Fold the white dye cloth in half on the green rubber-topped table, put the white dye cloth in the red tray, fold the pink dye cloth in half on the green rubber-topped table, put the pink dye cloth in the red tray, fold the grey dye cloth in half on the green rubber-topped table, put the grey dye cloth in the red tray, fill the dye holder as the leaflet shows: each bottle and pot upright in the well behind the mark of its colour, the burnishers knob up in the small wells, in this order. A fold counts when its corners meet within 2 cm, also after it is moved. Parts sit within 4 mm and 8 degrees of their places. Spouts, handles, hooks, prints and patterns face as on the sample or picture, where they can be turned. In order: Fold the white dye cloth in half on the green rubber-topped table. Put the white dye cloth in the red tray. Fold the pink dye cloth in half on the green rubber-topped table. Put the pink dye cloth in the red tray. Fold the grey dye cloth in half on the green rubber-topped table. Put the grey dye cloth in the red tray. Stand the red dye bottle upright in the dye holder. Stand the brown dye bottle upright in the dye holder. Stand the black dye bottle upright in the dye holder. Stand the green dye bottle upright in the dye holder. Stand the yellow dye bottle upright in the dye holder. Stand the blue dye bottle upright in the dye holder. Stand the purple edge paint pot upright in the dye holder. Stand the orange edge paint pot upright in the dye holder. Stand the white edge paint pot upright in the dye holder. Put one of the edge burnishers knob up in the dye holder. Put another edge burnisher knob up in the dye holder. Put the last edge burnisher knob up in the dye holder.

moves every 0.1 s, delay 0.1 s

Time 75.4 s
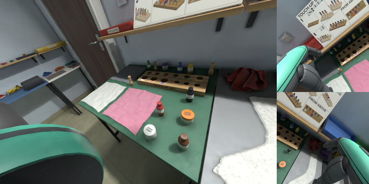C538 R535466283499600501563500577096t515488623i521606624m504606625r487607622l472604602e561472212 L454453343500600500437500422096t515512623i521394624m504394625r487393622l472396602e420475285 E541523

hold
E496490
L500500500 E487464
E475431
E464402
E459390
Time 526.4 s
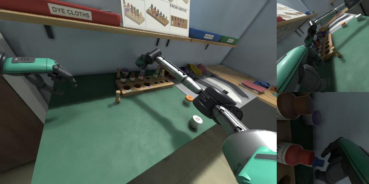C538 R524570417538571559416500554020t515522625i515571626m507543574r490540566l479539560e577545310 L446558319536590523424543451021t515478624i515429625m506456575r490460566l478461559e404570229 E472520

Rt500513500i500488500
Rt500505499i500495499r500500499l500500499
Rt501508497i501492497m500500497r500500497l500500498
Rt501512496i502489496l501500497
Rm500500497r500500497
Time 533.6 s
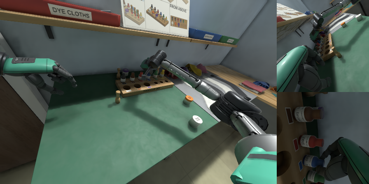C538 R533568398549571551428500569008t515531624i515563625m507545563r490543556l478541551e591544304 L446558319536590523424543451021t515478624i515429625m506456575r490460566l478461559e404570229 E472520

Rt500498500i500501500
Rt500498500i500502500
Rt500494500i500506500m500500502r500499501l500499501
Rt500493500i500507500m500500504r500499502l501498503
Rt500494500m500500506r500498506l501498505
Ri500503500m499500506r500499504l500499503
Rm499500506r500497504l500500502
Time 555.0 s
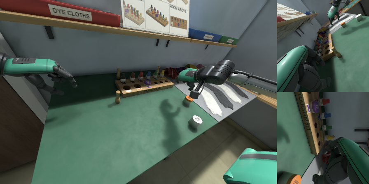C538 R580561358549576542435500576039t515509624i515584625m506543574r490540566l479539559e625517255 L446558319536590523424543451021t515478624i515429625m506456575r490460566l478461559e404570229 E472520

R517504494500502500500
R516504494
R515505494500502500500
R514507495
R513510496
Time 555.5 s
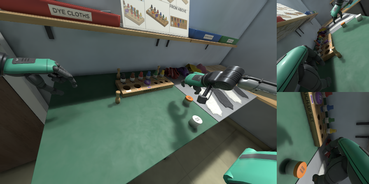C538 R588564355550577541437500577039t515509624i515584625m506543574r490540566l479539559e625514247 L446558319536590523424543451021t515478624i515429625m506456575r490460566l478461559e404570229 E472520

R511511496
R509513496
R507512497
R505510498
R504508499
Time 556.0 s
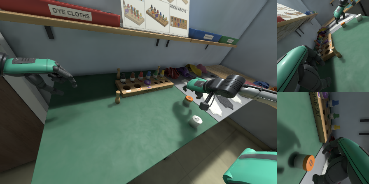C538 R592569354550577541437500577039t515509624i515584625m506543574r490540566l479539559e625513245 L446558319536590523424543451021t515478624i515429625m506456575r490460566l478461559e404570229 E472520

R502505499
hold
R501500500
hold
hold
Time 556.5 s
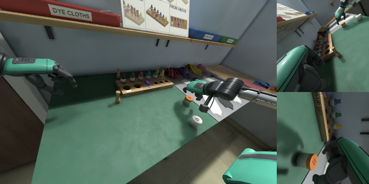C538 R593571354550576541437500577039t515509624i515584625m506543574r490540566l479539559e625513244 L446558319536590523424543451021t515478624i515429625m506456575r490460566l478461559e404570229 E472520

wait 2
R500501500
R499503500
R499504500
R500505499
R500506499
R500506500
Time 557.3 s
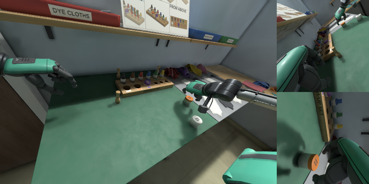C538 R593573353550576541437500577039t515509624i515584625m506543574r490540566l479539559e625513245 L446558319536590523424543451021t515478624i515429625m506456575r490460566l478461559e404570229 E472520

R499505500
R500505500
R500505500
R500505500500501501500
R500505500
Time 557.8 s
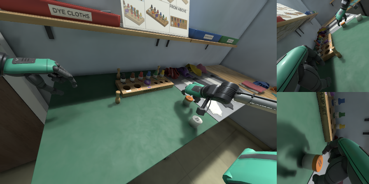C538 R593576354550577541437500577039t515509624i515584625m506543574r490540566l479539559e626514246 L446558319536590523424543451021t515478624i515429625m506456575r490460566l478461559e404570229 E472520

R500504500
hold
R500501499
hold
hold
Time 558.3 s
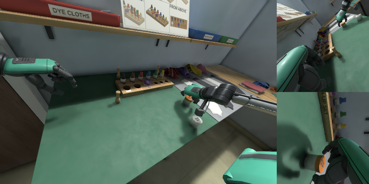C538 R593578354550577540437500578039t515509624i515584625m506543574r490540566l479539559e626515246 L446558319536590523424543451021t515478624i515429625m506456575r490460566l478461559e404570229 E472520

hold
Rt500506500i500494500
Rt500511500i500488500
Rt500512500i500488500
Rt500501500i500498500
Rt500504499i500496499m500500499r500500499l500500499
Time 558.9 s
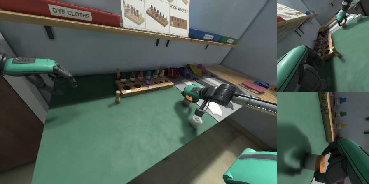C538 R593578354550577540437500578026t515518625i515575625m506543574r490540566l479539559e626515246 L446558319536590523424543451021t515478624i515429625m506456575r490460566l478461559e404570229 E472520

Rt501510498i501490498m500500497r500500497l501500497
Rt501513498i501487498
Rm500500497r500500497
Rt501514498i502486498m500500497r500500497l501501497
Rm500500497
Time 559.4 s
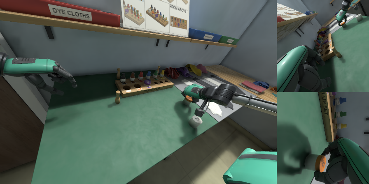C538 R593578354550577540437500578024t515519624i515573625m507543570r490540562l479539556e626515246 L446558319536590523424543451021t515478624i515429625m506456575r490460566l478461559e404570229 E472520

Rt501515497m500500497r500500497
Ri501486497m500500497r500500497l500500498
hold
Rm500500497r500501498l500501498
hold
R500498500
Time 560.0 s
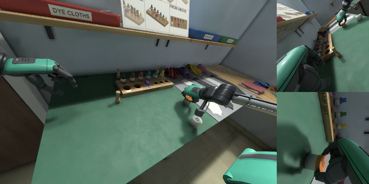C538 R593578354550577540437500578024t515519624i515573625m507544565r491541558l479541552e626515246 L446558319536590523424543451021t515478624i515429625m506456575r490460566l478461559e404570229 E472520

R500496500m500501498r499501499l500501499
R500492500e500502498
R498487500
R497482500t500514498r500501499
R495479500
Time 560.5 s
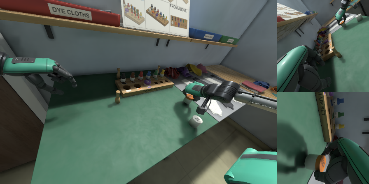C538 R592573353550577540437500578024t515519624i515573625m507545563r490542557l479542551e626514245 L446558319536590523424543451021t515478624i515429625m506456575r490460566l478461559e404570229 E472520

R493481501
R492486501500499499500
R490491501500498500500
R487493500500498500500
R484493499500498500500
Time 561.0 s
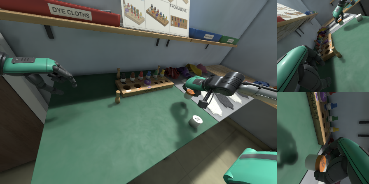C538 R588566354549577541436500577025t515519624i515573625m507545563r490542556l479542551e625514247 L446558319536590523424543451021t515478624i515429625m506456575r490460566l478461559e404570229 E472520

R482493500500498500500
R480494500500497500500
R478495500
R476495500500498500500
R475495500500498500500
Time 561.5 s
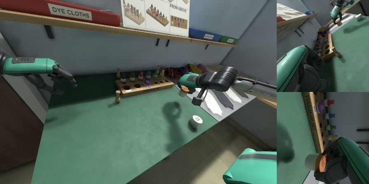C538 R577563354547577543433500574025t515519624i515573625m507545563r490542556l479542551e625516253 L446558319536590523424543451021t515478624i515429625m506456575r490460566l478461559e404570229 E472520

R474496500500497500500
R473496500
R473497500500498500500
R473497500500497500500
R473497501501497500500
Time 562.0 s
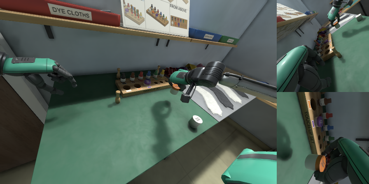C538 R562562355546577545430500571025t515519624i515573625m507545563r490542556l479542551e624520263 L446558319536590523424543451021t515478624i515429625m506456575r490460566l478461559e404570229 E472520

R473498501501498500500
R474499501500498500500
R476499502500498500500
R477499502500497500500
R477499502500497500500
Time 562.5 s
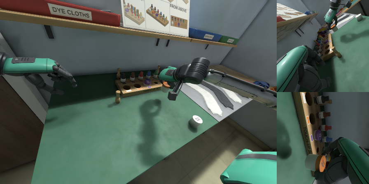C538 R550561356544577547427500569025t515519624i515573625m507545563r490542556l479542551e620526273 L446558319536590523424543451021t515478624i515429625m506456575r490460566l478461559e404570229 E472520

R477500503500497500500
R476500503500497500500
R476500503500496500500
R476500503501496500500
R477500503501497500500e485510518
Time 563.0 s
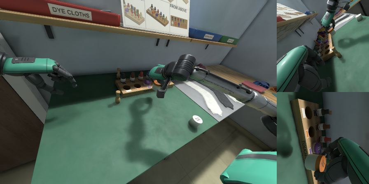C538 R536561358541577550423500563025t515519624i515573625m507545563r490542556l479542551e613535286 L446558319536590523424543451021t515478624i515429625m506456575r490460566l478461559e404570229 E472520

R477501504500497500500e484509518
R478501505500497500500
R479502506500497500500
R480501507500496500500
R481501508
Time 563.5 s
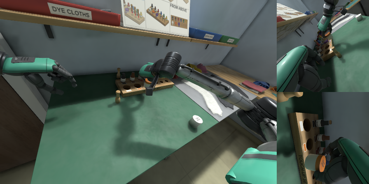C538 R525562361538577552419501559025t515519624i515573625m507545563r490542556l479542551e604539295 L446558319536590523424543451021t515478624i515429625m506456575r490460566l478461559e404570229 E472520

R483503510501497500500
R484505511
R485507511500498501500
R487507511500498501500
R490507510
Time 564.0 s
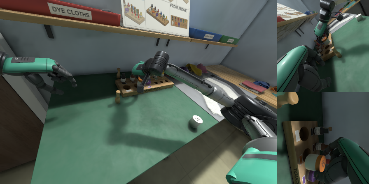C538 R516565367536577553417500556025t515519624i515573625m507545563r490542556l479542551e597543300 L446558319536590523424543451021t515478624i515429625m506456575r490460566l478461559e404570229 E472520

R493506508500499500500
R495504506
R497502504501499500500
R498501501
hold
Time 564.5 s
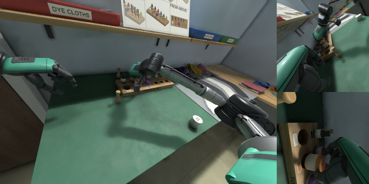C538 R514568370535576554416500555025t515519624i515573625m507545563r490542556l479542551e595545301 L446558319536590523424543451021t515478624i515429625m506456575r490460566l478461559e404570229 E472520

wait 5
R500500500
R500501500
R500502500499500500500
R500503500
R500504499
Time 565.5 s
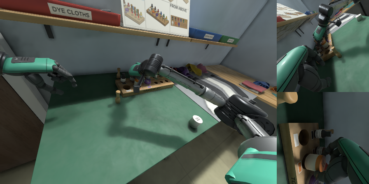C538 R514568370535577554416500555025t515519624i515573625m507545563r490542556l479542551e595545301 L446558319536590523424543451021t515478624i515429625m506456575r490460566l478461559e404570229 E472520

R500505499
R501505500
R501505500
R500505500
R500505499
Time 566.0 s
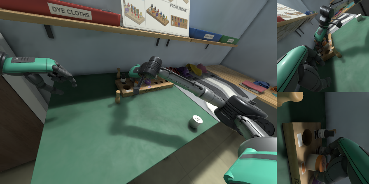C538 R514571370535577554416500555025t515519624i515573625m507545563r490542556l479542551e595546301 L446558319536590523424543451021t515478624i515429625m506456575r490460566l478461559e404570229 E472520

R500505499
R500505499
R500504500
R500504500
R500504500
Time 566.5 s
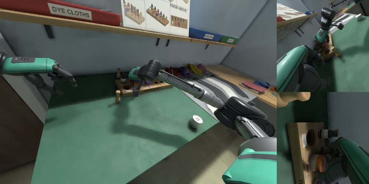C538 R514574370535577554416500555025t515519624i515573625m507545563r490542556l479542551e595547301 L446558319536590523424543451021t515478624i515429625m506456575r490460566l478461559e404570229 E472520

R500503500
R500502500
R500502499
hold
hold
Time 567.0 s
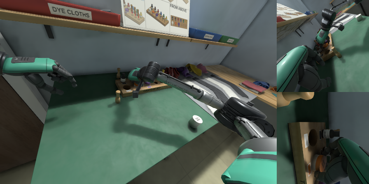C538 R514575370535577554416500555025t514519624i515573625m507545563r490542556l479542551e595547300 L446558319536590523424543451021t515478624i515429625m506456575r490460566l478461559e404570229 E472520

R500499500
hold
R500500500
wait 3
Rt500507499i501493499
Rt501500500i500500501
Rt500499500i500501500
Rt500498500i500501500
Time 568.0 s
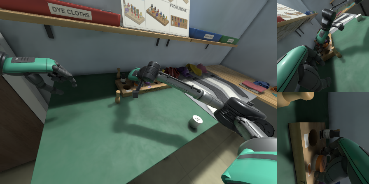C538 R514575370535577554416500555026t514518624i515575626m507545563r490542556l479542551e595547301 L446558319536590523424543451021t515478624i515429625m506456575r490460566l478461559e404570229 E472520

Rt500498500i500502499
Rt500497500i500503500
Rt500494500i500507500m500499504r500500503l500500502
Rm500498507r500499504l500499503
Rt501497500m500498507r500497505l501498506
Rm500500506r500499505
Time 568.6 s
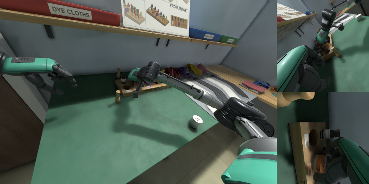C538 R514575370535577554416500555035t514512624i515581626m507543566r490542559l478541553e595547300 L446558319536590523424543451021t515478624i515429625m506456575r490460566l478461559e404570229 E472520

Rm500501505r500500504l500500503
Rr500501503l500500502
Rr500500502l500500502
Rr500500502
hold
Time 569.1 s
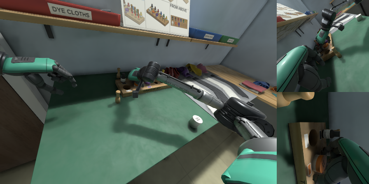C538 R514575370535577554416500555036t515511624i515582625m507543574r490541566l479540559e595547300 L446558319536590523424543451021t515478624i515429625m506456575r490460566l478461559e404570229 E472520

R500499499l500499501
R500497499
R500493499
R499489499
R498486498
R499484497
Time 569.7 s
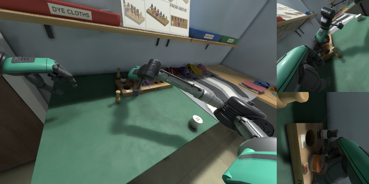C538 R513572369535577554416500554036t515511624i515582625m507543574r490541566l479539560e595547301 L446558319536590523424543451021t515478624i515429625m506456575r490460566l478461559e404570229 E472520

R500485497
R503488497498500501500
R506490497497500502500
R508491497497500503500
R510491497497500503500
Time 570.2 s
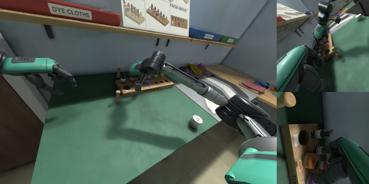C538 R515566368533579551416500554036t515511624i515582625m507543574r490541566l479539560e595545301 L446558319536590523424543451021t515478624i515429625m506456575r490460566l478461559e404570229 E472520

R513492496496499502500
R516492496496499502500t500499500
R517492496496500502500
R518493495497500502500
R519493495497500502500
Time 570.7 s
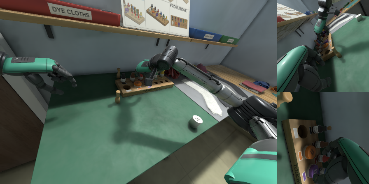C538 R523562365529584546416500554037t515511624i515582625m507543574r490541566l479539560e603540296 L446558319536590523424543451021t515478624i515429625m506456575r490460566l478461559e404570229 E472520

R521494495496500502500i500501500
R522494494496500502500
R523494494497499502500
R524495494497499502500
R524495493496500502500
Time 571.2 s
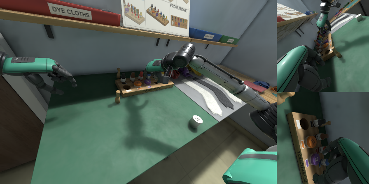C538 R534559362525587542415500553038t515510624i515583625m507543574r490541566l479539560e613534286 L446558319536590523424543451021t515478624i515429625m506456575r490460566l478461559e404570229 E472520

R523495493496500502500
R523496492496500502500
R524496492496500502500
R523497492496500502500t500499500
R521497491497499502500
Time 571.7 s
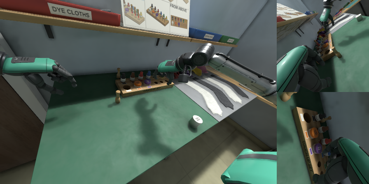C538 R547557358522591536415500553038t515510624i515583625m507543574r490541566l479539560e620526275 L446558319536590523424543451021t515478624i515429625m506456575r490460566l478461559e404570229 E472520

R520498491497499502500
R520498490496500502500
R518498490496500502500i501501500
R516499490496500502500
R515499490496499502500i500501500e505496484
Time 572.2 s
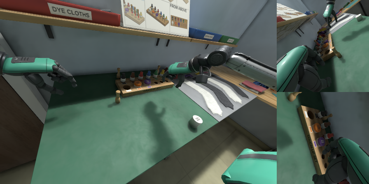C538 R555556353518593531415500552039t515510624i515584625m507543574r490541566l479539560e623521266 L446558319536590523424543451021t515478624i515429625m506456575r490460566l478461559e404570229 E472520

R515500489496499502500e505497483
R514500488496500502500
R514500487496500502500
R514500486496500502500
R515500486496499502500
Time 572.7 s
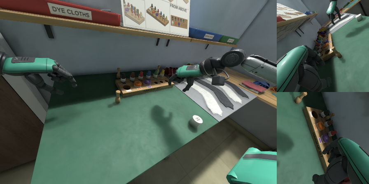C538 R563557346514596524414500551039t515510624i515584625m507543574r490541566l479539560e625518255 L446558319536590523424543451021t515478624i515429625m506456575r490460566l478461559e404570229 E472520

R515501485496499502500
R515501485496500502500
R514501485496500502500
R514502485496499502500
R513502485497499502500
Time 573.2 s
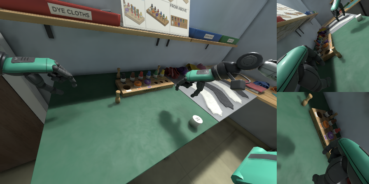C538 R570557338510598518414500550039t515510624i515584625m507543574r490541566l479539560e626516247 L446558319536590523424543451021t515478624i515429625m506456575r490460566l478461559e404570229 E472520

R513503484496500502500
R513502484496500502500
R513502485496499502500
R512503485496499502500
R512504485496500502500
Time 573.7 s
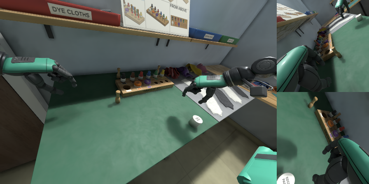C538 R577559330506599512413500549039t515510624i515584625m507543574r490541566l479539560e626517238 L446558319536590523424543451021t515478624i515429625m506456575r490460566l478461559e404570229 E472520

R511504486496500502500
R510503487496499502500
R510504487497499502500
R509505487497500501500
R508508488
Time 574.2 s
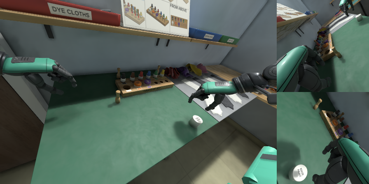C538 R583562322503600506413500549039t515510624i515584625m507543574r490541566l479539560e625517230 L446558319536590523424543451021t515478624i515429625m506456575r490460566l478461559e404570229 E472520

R507510489
R506512490
R505513491
R504512492
R503509494
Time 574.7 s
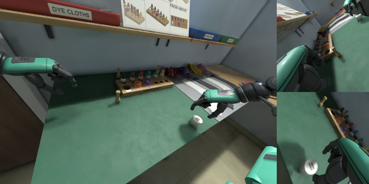C538 R585567317503600505413500549039t515510624i515584625m507543574r490541566l479539560e625518225 L446558319536590523424543451021t515478624i515429625m506456575r490460566l478461559e404570229 E472520

R502506496
R502504498
R501502499
hold
R500500499
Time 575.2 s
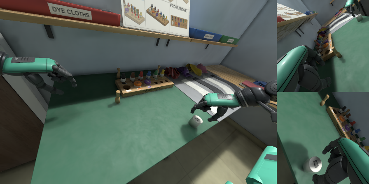C538 R586570315503600505413500549039t515510624i515584625m507543574r490541566l479539560e624518223 L446558319536590523424543451021t515478624i515429625m506456575r490460566l478461559e404570229 E472520

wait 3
R500500500
R500501500
R500502500
R500504500
R499506500
R499506499
